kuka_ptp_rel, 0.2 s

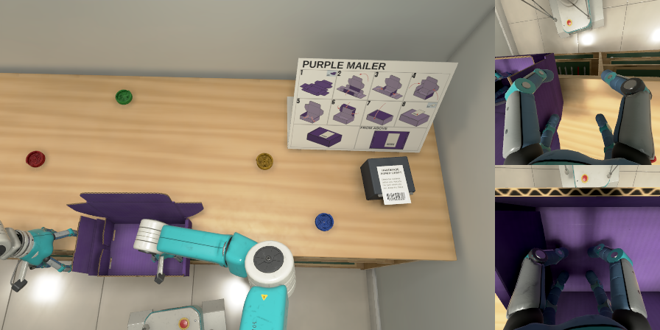R joints 57 33 -79 90 64 -74 34, 417 -133 836, 0 0 -100, 80 60 0, 41, tips 0 -27 123, 29 0 123, 0 27 123, -28 0 124. L joints 45 33 -47 96 64 -90 -1, 435 127 926, -3 -23 -97, -53 83 -18, 92, tips 0 52 123, 53 0 123, 0 -53 123, -52 0 123. Torso joints 551. Base. Camera 275 -328 1845, 33 -5 -94, -14 -99 1

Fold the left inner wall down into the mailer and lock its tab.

R: GRIP(43.4)
R: SET_index({index_x -1.8, index_y 0.0, index_z 0.2})
R: SET_ring({ring_x 1.1, ring_y 0.0, ring_z -0.5})
L: PTP_REL {A1 0.06, A2 -0.26, A3 0.10, A4 -0.09, A5 0.07, A6 0.03, A7 0.29}
L: GRIP(92.5)
